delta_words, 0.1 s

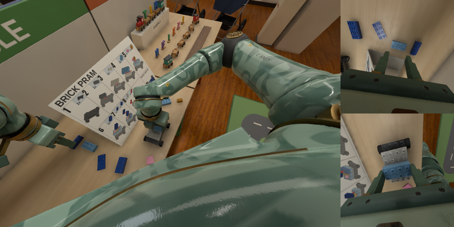R -64 469 191, -1 100 0, 94 1 -33, 63. L -374 404 105, 0 100 0, -94 0 33, 41. Base. Camera 555, 0 88 48, 100 0 0

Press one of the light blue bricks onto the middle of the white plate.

R left 1 down 3 near 1 tipaway 0 close 10 L right 0
